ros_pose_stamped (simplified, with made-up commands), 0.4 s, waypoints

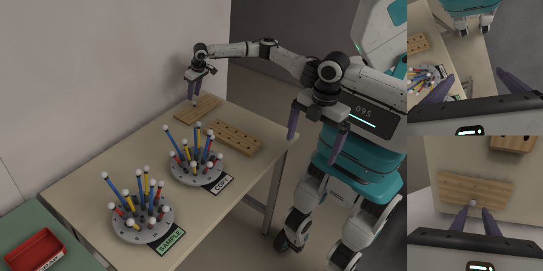R 198 -778 87, 3 -20 -98, 99 16 0, 42. L 372 -29 356, 0 0 -100, 0 100 0, 128. Base. Camera 1049 285 988, -50 -57 -65, -75 66 0
right_pose: {position: {x: 0.1983, y: -0.7779, z: 0.0873}, orientation: {x: 0.645, y: 0.758, z: -0.068, w: 0.076}}
right_gripper: {position: 0.0417}
left_pose: {position: {x: 0.3716, y: -0.0293, z: 0.3564}, orientation: {x: 0.000, y: -1.000, z: 0.000, w: 0.000}}
left_gripper: {position: 0.1280}
base: {forward: 0.0000, left: 0.0000, turn_left: 0.000}

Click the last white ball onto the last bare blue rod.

right_pose: {position: {x: 0.1895, y: -0.7829, z: 0.0713}, orientation: {x: 0.647, y: 0.755, z: -0.067, w: 0.079}}
left_pose: {position: {x: 0.3716, y: -0.0292, z: 0.3564}, orientation: {x: 0.000, y: -1.000, z: 0.000, w: 0.000}}
base: {forward: 0.0000, left: 0.0001, turn_left: 0.000}
